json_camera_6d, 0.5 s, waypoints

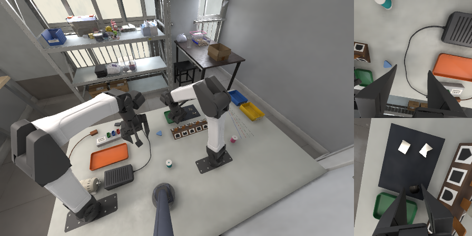R 40 -24 822, 18 46 87, 75 51 -42, 39. L -188 108 596, 4 60 80, -94 28 -17, 75. Camera 641, 0 -65 -76
{"right": {"position": [0.040, -0.024, 0.822], "rotation": [0.632, -0.732, 0.256, 0.755, 0.506, -0.418], "gripper": 0.039}, "left": {"position": [-0.188, 0.108, 0.596], "rotation": [0.327, 0.747, -0.579, -0.944, 0.281, -0.170], "gripper": 0.075}}

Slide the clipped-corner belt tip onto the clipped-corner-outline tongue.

{"right": {"position": [0.041, -0.015, 0.832], "rotation": [0.638, -0.729, 0.249, 0.747, 0.508, -0.428], "gripper": 0.039}, "left": {"position": [-0.188, 0.108, 0.596], "rotation": [0.327, 0.747, -0.579, -0.944, 0.281, -0.170], "gripper": 0.075}}
